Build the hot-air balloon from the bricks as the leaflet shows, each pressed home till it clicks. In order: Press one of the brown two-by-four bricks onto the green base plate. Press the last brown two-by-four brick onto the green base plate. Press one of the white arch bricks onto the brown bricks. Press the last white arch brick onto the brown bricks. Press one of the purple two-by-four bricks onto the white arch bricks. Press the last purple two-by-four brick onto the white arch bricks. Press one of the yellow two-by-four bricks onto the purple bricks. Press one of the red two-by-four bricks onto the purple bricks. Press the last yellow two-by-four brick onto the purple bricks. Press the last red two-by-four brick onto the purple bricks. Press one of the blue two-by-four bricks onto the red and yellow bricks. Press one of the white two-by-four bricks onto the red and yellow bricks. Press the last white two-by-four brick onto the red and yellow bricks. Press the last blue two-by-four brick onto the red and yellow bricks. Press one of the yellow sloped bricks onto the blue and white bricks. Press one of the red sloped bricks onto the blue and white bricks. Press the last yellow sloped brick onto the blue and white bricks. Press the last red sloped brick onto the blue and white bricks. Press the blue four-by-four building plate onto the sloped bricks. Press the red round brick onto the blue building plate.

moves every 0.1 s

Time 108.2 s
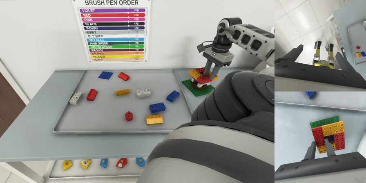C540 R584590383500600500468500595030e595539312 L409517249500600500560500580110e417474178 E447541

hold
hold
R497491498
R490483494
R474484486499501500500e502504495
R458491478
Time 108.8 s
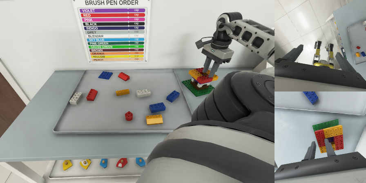C540 R578584380500600500469500595030e596539311 L409517249500600500560500580110e417474178 E447541

R449498473500501500500
R445503471500502500500e501504497
R445512471e499505501
R447521472500502501500e497501505
R448526472e495500509
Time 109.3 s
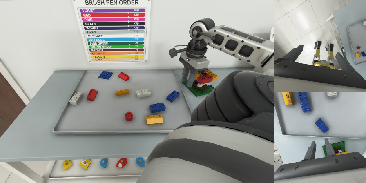C540 R549588365501600501471500596030e596541310 L409517249500600500560500580110e417474178 E447541

R448525473499502501500e491499516
R449519473
R451513474
R463511480
R476510487500501500500
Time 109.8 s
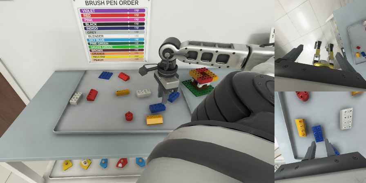C540 R524598351500600500473500596030e589538321 L409517249500600500560500580110e417474178 E447541

R488507494
hold
R500500500
hold
R500501500
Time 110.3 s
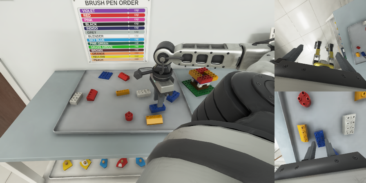C540 R521600350500600500474500597030e587537323 L409517249500600500560500580110e417474178 E447541

R500507500
R501512501
R501512501e500503500
R500509500
hold
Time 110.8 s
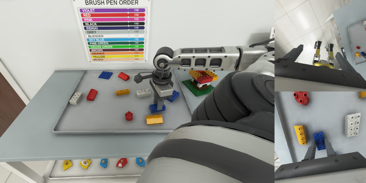C540 R521605350500600500474500597030e587537324 L409517249500600500560500580110e417474178 E447541

R500501500
hold
hold
R500500500500499500482
hold
hold
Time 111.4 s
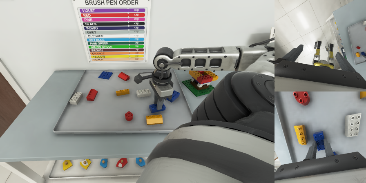C540 R521605350500600500473500596024e587537324 L409517249500600500560500580110e417474178 E447541

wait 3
R500498500
R500488500
R503477502
R517473515
R532474528
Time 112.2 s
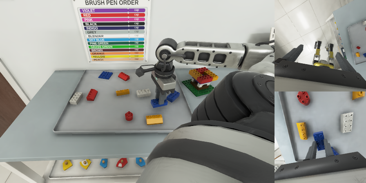C540 R524596353500600500473500596024e589538321 L409517249500600500560500580110e417474178 E447541

R542477537500499500500e510508485
R546480540500498500500
R545475539500498500500
R543469538500498499500
R545477540500498499500e495497508
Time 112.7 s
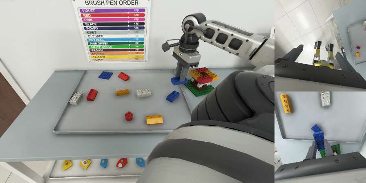C540 R548582373499600499470500596024e592539317 L409517249500600500560500580110e417474178 E447541

R548490543501498499500e493499510
R548498544501498499500e490496514
R545501540501498499500e488492517
R535506531e489494514
R523509521
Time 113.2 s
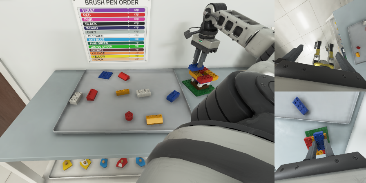C540 R572580394499600499467500595024e587536324 L409516249500600500560500580110e417474178 E447541

R512506511
hold
R500500501
hold
R500501500500500500508
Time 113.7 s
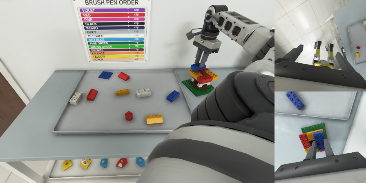C540 R575582397500600500467500595024e585536326 L409516249500600500560500580110e417474178 E447541

R500503501
R499504501
R499503501500500500508
hold
hold
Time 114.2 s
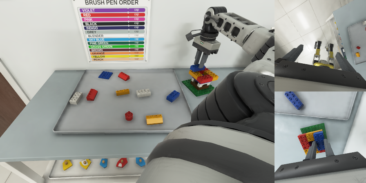C540 R574583397500600500467500595025e585536326 L409516249500600500560500580110e417474178 E447541

R500505500
R500511500
R501513499
R501517499499500500500
R501521499
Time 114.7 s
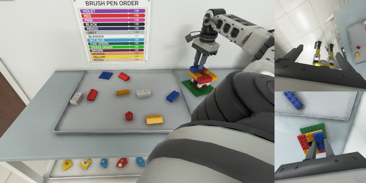C540 R575584398500600501467499594025e585536327 L409517249500600500560500580110e417474179 E447541

R501524499
R501525499
R501523499
R501505504499500500500 L501500505
hold
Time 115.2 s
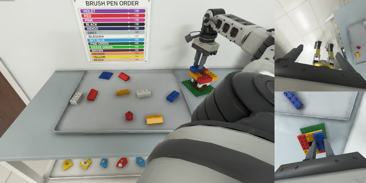C540 R575584398501600500467500594025e585535327 L409517249500600500560500580110e417474179 E447541

R500505502
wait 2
R500504500
R501503500
R501502500
R501501500
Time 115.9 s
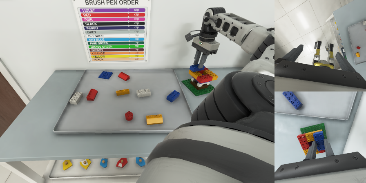C540 R574584398500600500467500594025e585535327 L409517249500600500560500580110e417474178 E447541

hold
R501499499
R501498499
R500498499500500501500
hold
hold
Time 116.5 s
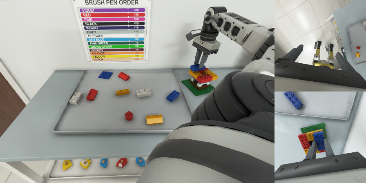C540 R575583398500600500467500594025e585535326 L409517249500600500560500580110e417474178 E447541

hold
R499502500
R499506500
R500509500
R500511500
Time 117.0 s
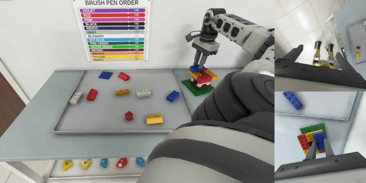C540 R574584398500600501467499594025e585535327 L409517249500600500560500580110e417474179 E447541

R500516500
R500519500
R501520500 L501500503
hold
R501519500
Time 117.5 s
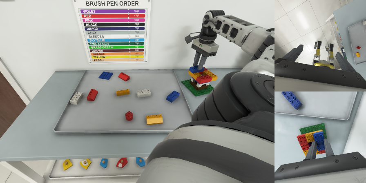C540 R575585399500600501467499594025e585535328 L409517249500600501560499580110e417474179 E447541

R501510500
R500501500
R500499500
hold
hold
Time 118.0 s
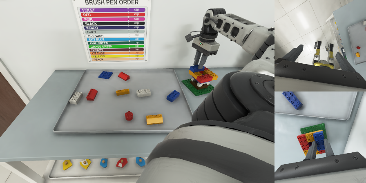C540 R574585398500600500467500594025e585535326 L409516249500600500560500580110e417474178 E447541

hold
R500500500500501500510
R500500500500501500505
R500500500500500500500
hold
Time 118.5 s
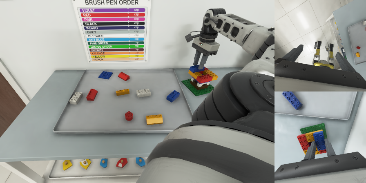C540 R574585398500600500468500595030e585535326 L409517249500600500560500580110e417474178 E447541

hold
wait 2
R495490499500500500532
R487482497500501500500
R468485493500502500500
R450492489500503500500
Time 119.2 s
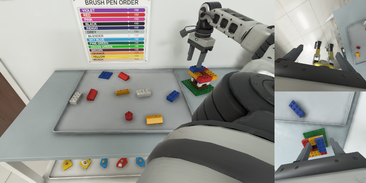C540 R564579396500600501470499595062e585534327 L409517249500600500560500580110e417474178 E447541

R440497486500504500500e493502506
R437501485499505500500
R436504486499506500500
R436507485500506500500
R436509485500507501500
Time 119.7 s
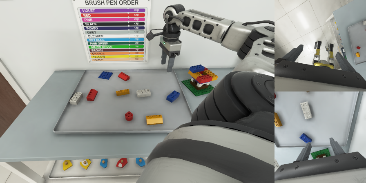C540 R529581387501600501480500598062e578533333 L409517249500600500560500580110e417474178 E447541

R437510486500507501500
R436512486500507501500
R437514486500507500500
R438514486500507500500
R437514486500507501500e456495518
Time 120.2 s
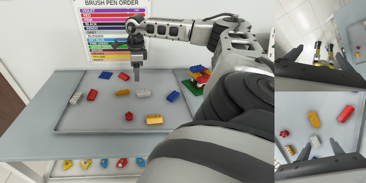C540 R494588379501600500493500600062e560530344 L409517249500600500560500580110e417474178 E447541

R437515486500507501500e451495516
R437514486500507501500
R437512486500507501500
R437512486500506500500
R437510486500505500500
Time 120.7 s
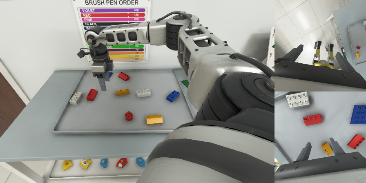C540 R459595372501600500505500600062e530529350 L409517249500600500560500580110e417474178 E447541

R437508486500505501500
R438505486501505501500
R443504487501504500500
R456506490
R472508493500501501500
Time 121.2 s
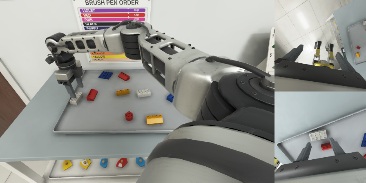C540 R431599365501600500513500599062e500533343 L409517249500600500560500580110e417474178 E447541

R487506498
hold
hold
R501500500
R500501500
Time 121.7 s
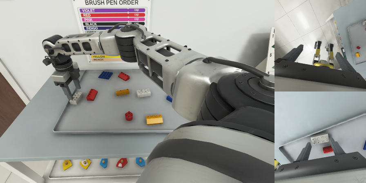C540 R428600364500600500513500599062e496534342 L409517249500600500560500580110e417474178 E447541

R500506500
R499512500
R499512500
R500508500
R500504500
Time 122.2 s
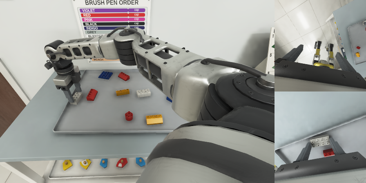C540 R428605364500600500513500599062e495536341 L409517249500600500560500580110e417474178 E447541

R500502500
hold
hold
R500500500500500500482
hold
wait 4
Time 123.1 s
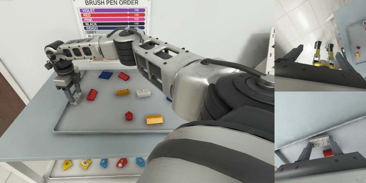C540 R428605364500600500513500599056e495537341 L409517249500600500560500580110e417474178 E447541

R500498500
R500489500
R503479501
R518473504500499500500
R536473507500498500500
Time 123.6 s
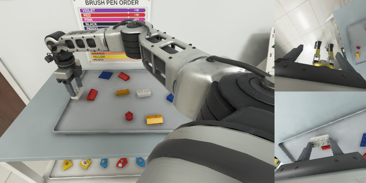C540 R434595366500600501512499599056e500532344 L409517249500600500560500580110e417474178 E447541

R550482511500497500500e551486518
R558492512499496499500e555492514
R561497512499496499500e558495509
R561496513500495500500
R561493513500495500500
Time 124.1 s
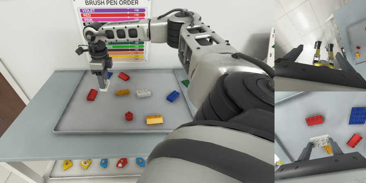C540 R466591372499600501504499600056e531528350 L409517249500600500560500580110e417474178 E447541

R560491513500495499500
R559489513500494499500
R560488512499494499500
R560488512499494500500
R559488513500494500500
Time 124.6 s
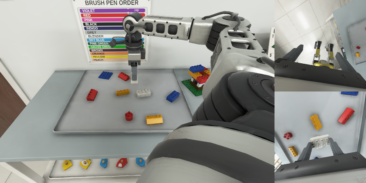C540 R499585379499600500492500600056e559529344 L409517249500600500560500580110e417474178 E447541

R559487513500494499500
R560487512500494499500
R560488513500495500500
R560490513500495500500
R560491512500494499500e521509481
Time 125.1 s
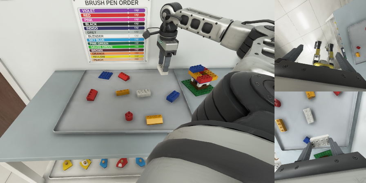C540 R532578386499600500482500598056e578532333 L409517249500600500560500580110e417474178 E447541

R560492512500494499500
R560494513500494499500
R560496513500495499500
R560498513500495500500
R560500513500495500500e504503495
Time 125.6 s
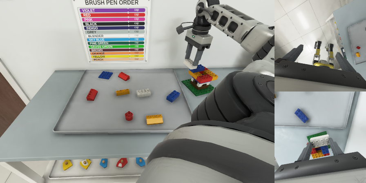C540 R565575393499600500472500596056e585535326 L409517249500600500560500580110e417474178 E447541

R558501512501496499500
R553502511501497499500
R540505509500498499500
R525508507
R512506504501499499500
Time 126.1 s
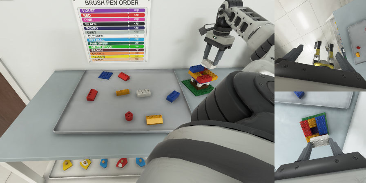C540 R587578398500600500468500595056e585535327 L409517249500600500560500580110e417474178 E447541

hold
hold
hold
hold
hold
R499506501500500500508
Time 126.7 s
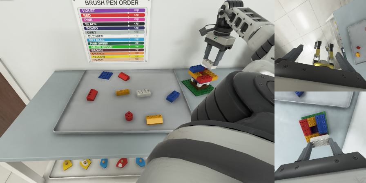C540 R588579398500600501468499595056e585535326 L409517249500600500560500580110e417474178 E447541

R499512501
R498512500
R498509500
R498505499500500500508
hold
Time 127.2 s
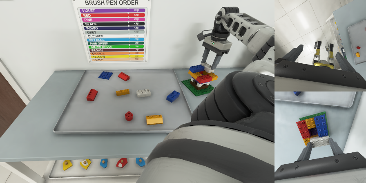C540 R587583398500600500468500595057e585535326 L409517249500600500560500580110e417474178 E447541

R500500500
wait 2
R500501500
R500502500
R500505500
R501508499
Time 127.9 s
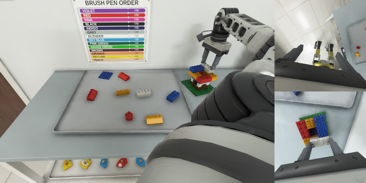C540 R587584398500600501467499595057e585535326 L409517249500600500560500580110e417474178 E447541

R501512499
R501517500
R501521500
R501524500e503506496
R501525499e504508496
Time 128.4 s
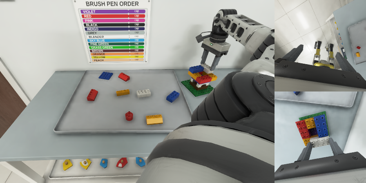C540 R587584399501600501467500594057e585535328 L409517249500600501560499580110e417474180 E447541

R501505503499500500500 L502500505
hold
R500505502 L500499502
hold
hold
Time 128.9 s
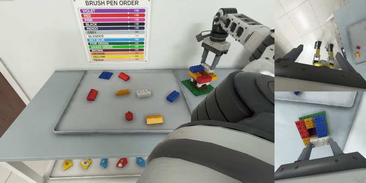C540 R587584399501600500467501594057e584535328 L409517249500600500560500580110e417474178 E447541

hold
R501503500
hold
R501501500
hold
R501500500
R501498498
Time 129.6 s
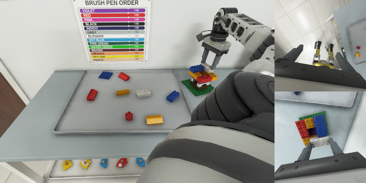C540 R587584399501600500467501594057e584535327 L409517249500600500560500580110e417474178 E447541

R500497497501500501500
hold
hold
hold
R500501500
R500503500500501500500
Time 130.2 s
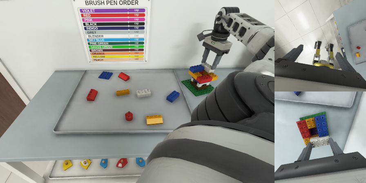C540 R587584398500600501467499594057e585536326 L409517249500600500560500580110e417474178 E447541

R500506500
R500509500
R500512500
R500516500
R500518500
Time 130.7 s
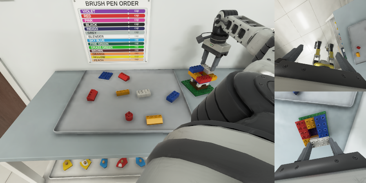C540 R587585399501600501468499595057e586536327 L409517249500600500560500580110e417474179 E447541

R500521500
R500521500499500501500
R500519500
R500511500
R500502500
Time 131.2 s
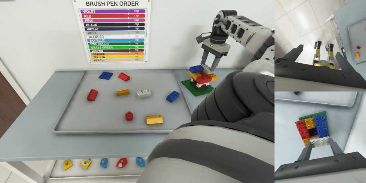C540 R587585399501600501468500595057e585535327 L409518249500600500560500580110e417475179 E447541

R500500500
R500499500
hold
hold
hold
hold
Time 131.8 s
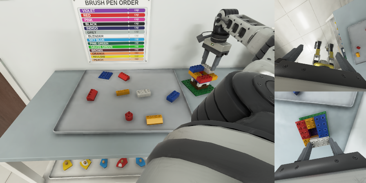C540 R587585398500600500468500595057e585535326 L409517249500600500560500580110e417474178 E447541

R500500500500500500510
R500500500500500500505
hold
hold
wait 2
R496491499
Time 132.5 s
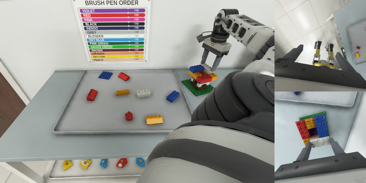C540 R587585398500600500468500595062e585535326 L409517249500600500560500580110e417474178 E447541

R489483497
R472485491500501500500
R455491486500502500500
R445497483500502500500e503505497
R441503482499502500500
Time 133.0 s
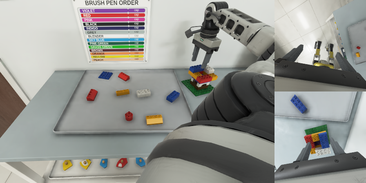C540 R569579393500600501470499595062e587536324 L409517249500600500560500580110e417474178 E447541

R441511482499503500500
R442519482500503500500
R444525483500503501500
R445528484499503501500
R445528483499503501500
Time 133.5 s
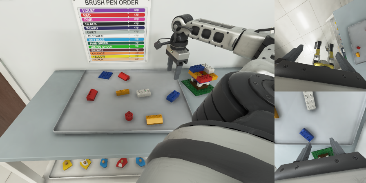C540 R538589383501600500475500597062e584534328 L409517249500600500560500580110e417474178 E447541

R444525483500502501500
R445517483500502501500
R449511484500502500500
R461510488
R475510492
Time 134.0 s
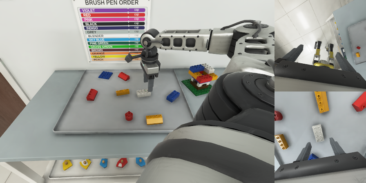C540 R510598374501600500478500598062e571532338 L409517249500600500560500580110e417474178 E447541

R488506497
R496502499500500501500
hold
hold
hold
hold
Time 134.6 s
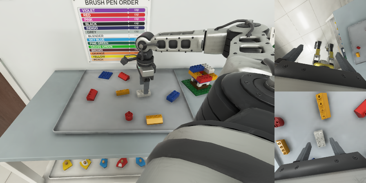C540 R507600373500600500478500598062e569532339 L409517249500600500560500580110e417474178 E447541

R500502500500500500468
R500505500
R500507500
R500508500
R500508500
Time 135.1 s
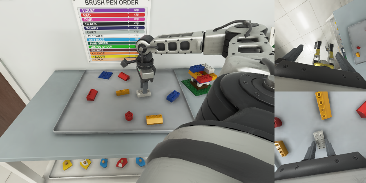C540 R507603373500600500478500598030e569532340 L409517249500600500560500580110e417474178 E447541

R500507500
R501504500
hold
hold
hold
R500500500500501500482
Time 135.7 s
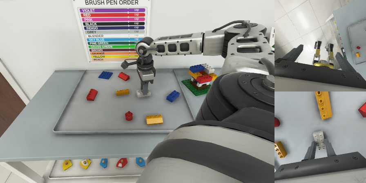C540 R507605373500600500479500598030e569533340 L409517249500600500560500580110e417474178 E447541

hold
R500500500500500500500
hold
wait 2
R500495500
R500485500
